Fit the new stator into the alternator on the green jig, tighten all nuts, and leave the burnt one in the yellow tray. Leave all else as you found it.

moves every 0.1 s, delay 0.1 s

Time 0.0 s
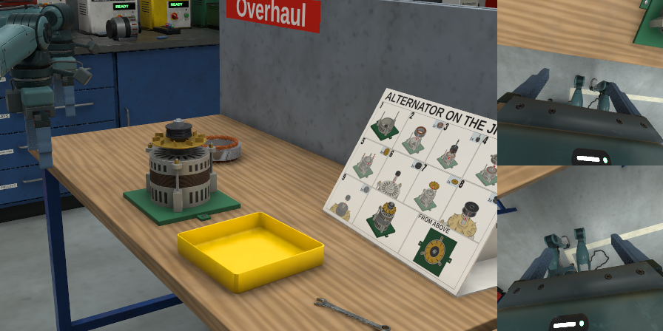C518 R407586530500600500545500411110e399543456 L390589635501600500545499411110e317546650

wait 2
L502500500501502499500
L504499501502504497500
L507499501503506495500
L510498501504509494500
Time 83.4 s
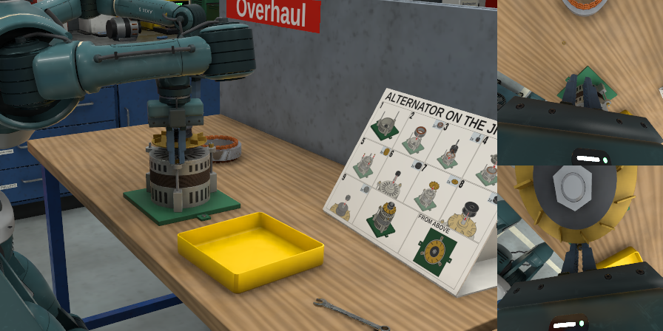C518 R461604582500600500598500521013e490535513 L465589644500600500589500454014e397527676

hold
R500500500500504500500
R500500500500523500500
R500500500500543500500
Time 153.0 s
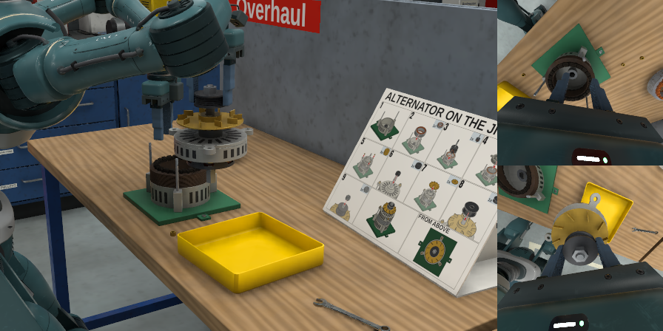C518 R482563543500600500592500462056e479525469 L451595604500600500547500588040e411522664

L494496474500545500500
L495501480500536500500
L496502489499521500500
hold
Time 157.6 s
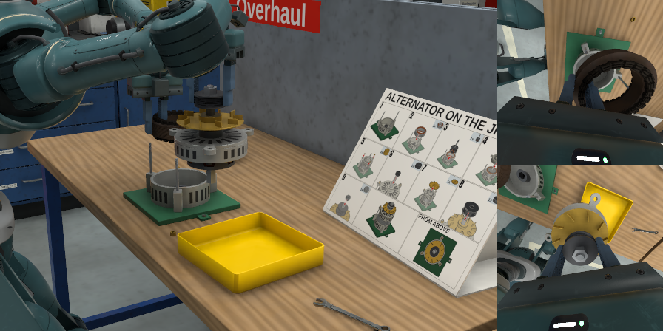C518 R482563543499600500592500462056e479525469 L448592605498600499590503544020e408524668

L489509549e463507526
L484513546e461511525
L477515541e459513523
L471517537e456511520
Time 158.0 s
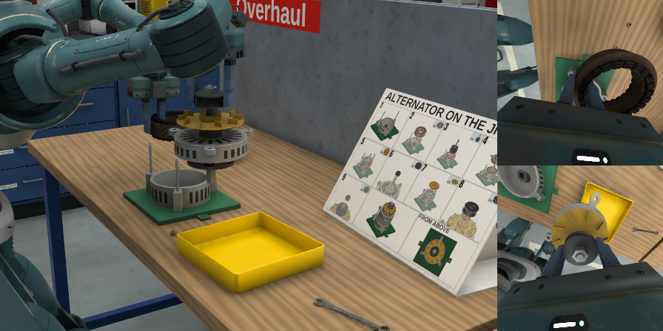C518 R482563543499600500592500462056e479525469 L442599625498600499589502545020e392529679

Re499497499 L466520531e457512517
L463522525e457514513
L461524520e457515510
L462527516e458514508
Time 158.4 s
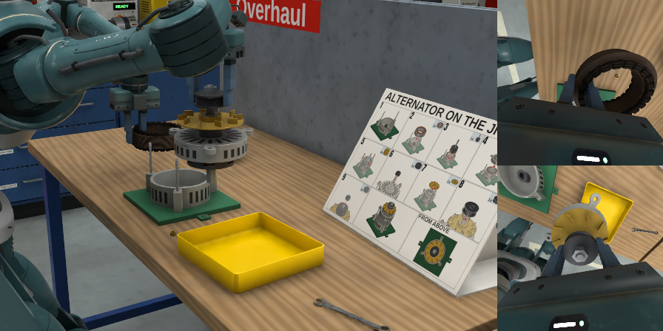C518 R482563543500600500592500462056e479524469 L428611636498600499589502545020e374536685

L468531512
L475532508
L486527504
L495520501
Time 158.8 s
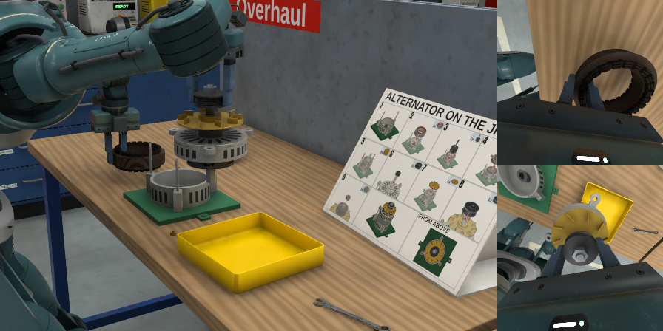C518 R482563543500600500592500462056e479524469 L417626640498600499589503545020e365542686

L500512500
L499506500
L499501500
hold
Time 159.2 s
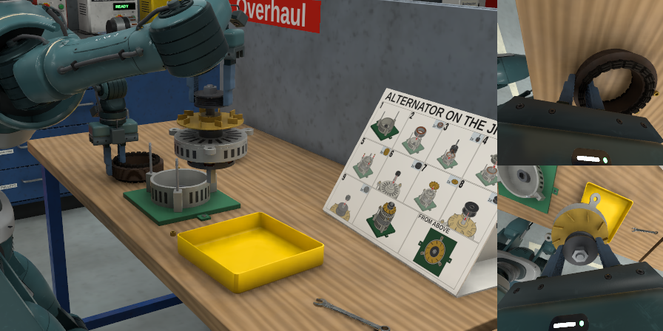C518 R482563543500600500592500462056e479524469 L417630640500600500589500545020e366544686

hold
L499503500499500501515
hold
hold
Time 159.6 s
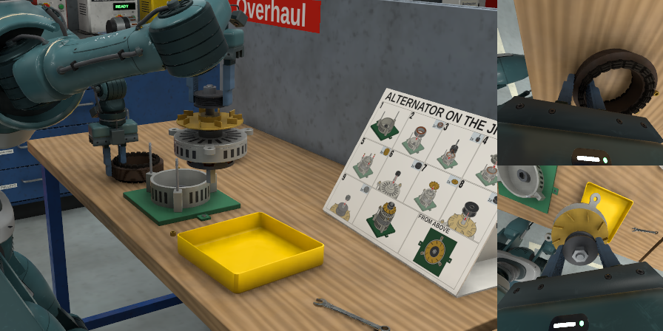C518 R482563543500600500592500462056e479524469 L418631640500600500589500545032e366545686

hold
L498498499500500500500
L498490500
L499480500
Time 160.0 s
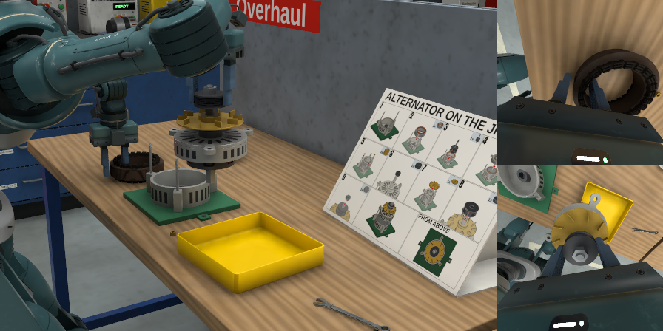C518 R482563543500600500592500462056e479524469 L417629640500600500589500545035e366544686

L500471501
L502468503e491487500
L511472510e497486500
L520479519e502489500
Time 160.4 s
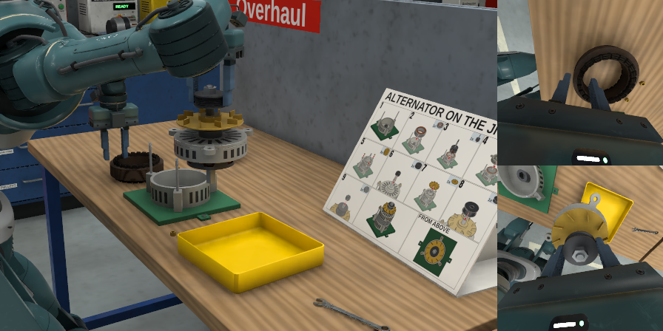C518 R482563543500600500592500462056e479525469 L419617642500600500589500545035e362539686

L530486527e509492500
L535491531e516495499
L538495534e522494498
L538498534
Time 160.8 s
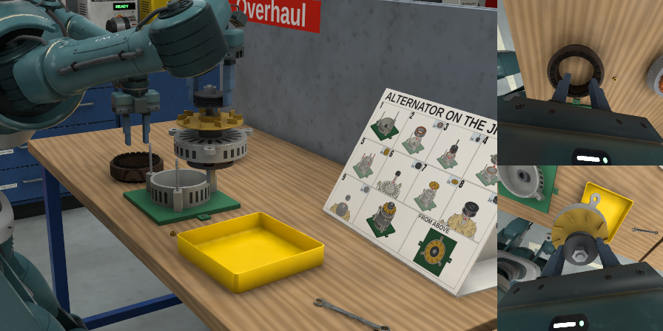C518 R482563543500600500592500462056e479525469 L434613655499600500589501545035e369537686

L538499534
L538500534
L538500535
L537500534501500499500
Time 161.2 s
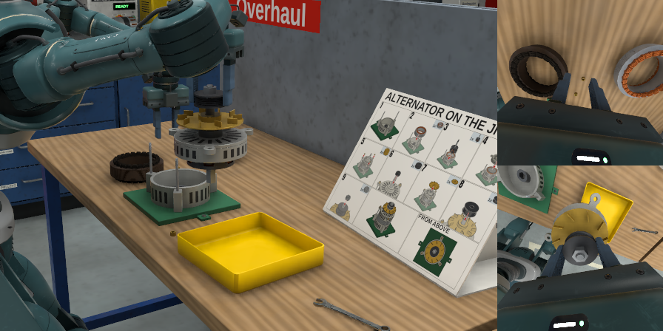C518 R482563543500600500592500462056e479525469 L451613669499600499589501545035e380537684

L534498532
L530497527
L522497520
L513498513
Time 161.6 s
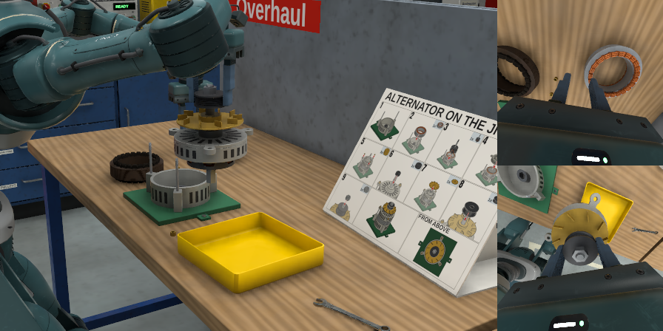C518 R482563543500600500592500462056e479525469 L464612680499600499589501545035e391539680

L505499506
hold
L499499500
hold
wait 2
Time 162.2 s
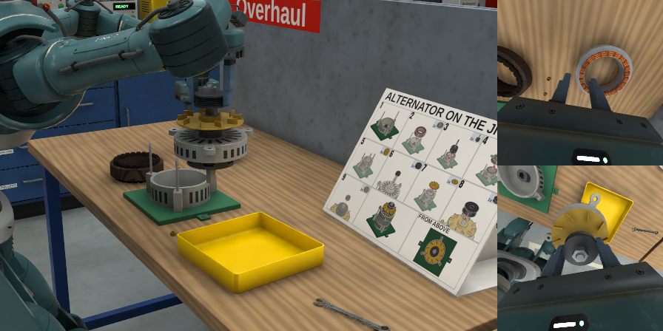C518 R482563543500600500592500462056e479525469 L466612681500600500589500545035e392539680

L499508501500500500505e502501499
L500517501e504504498
L500524500
L499526500
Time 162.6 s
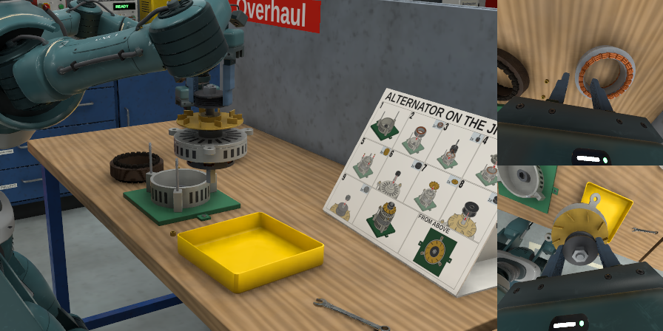C518 R482563543500600500592500462056e479525469 L466618682499600500589501545040e394541679

L498526501
L498524500
L499518500
L499512500
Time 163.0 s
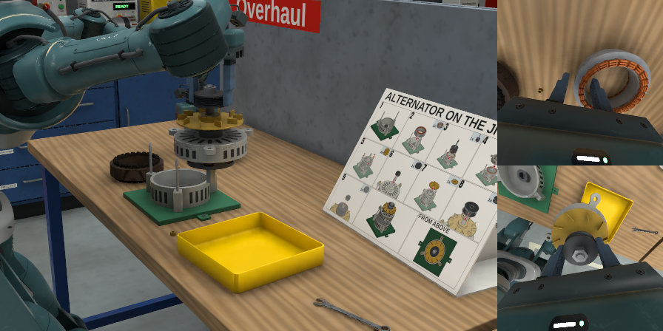C518 R482563543500600500592500462056e479525469 L466628682499600500589501545040e396546678

L499506500
hold
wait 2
L499499501500500499460
hold
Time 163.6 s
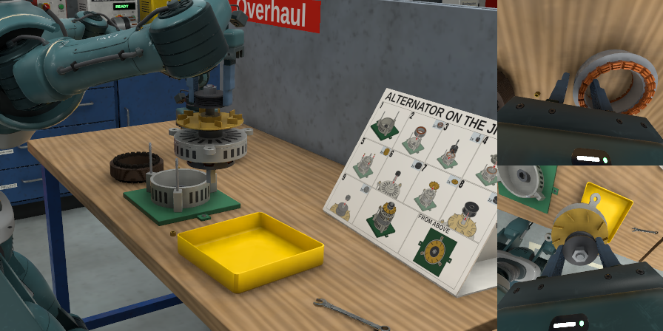C518 R482563543500600500592500462056e479525469 L466630682500600500589501545040e396547678

hold
hold
hold
hold
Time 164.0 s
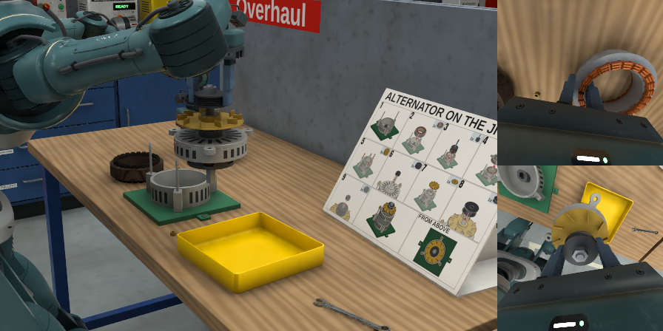C518 R482563543500600500592500462056e479525469 L466630682500600500590500544020e396547678

L498495500
L498486500
L498474498
L501461493
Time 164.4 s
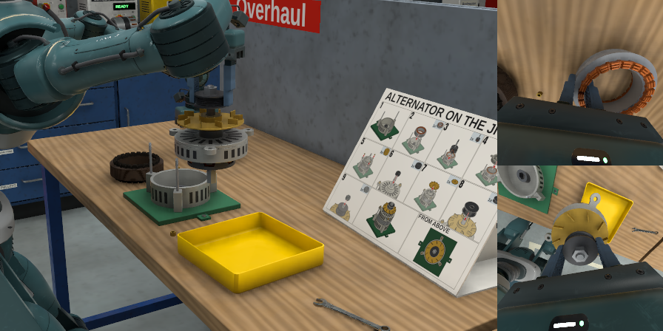C518 R482563543499600499592500462056e479525469 L465627681497600499589503545019e395545679

L500452482
L497454470
L494460461e492477502
L492467456e495479500
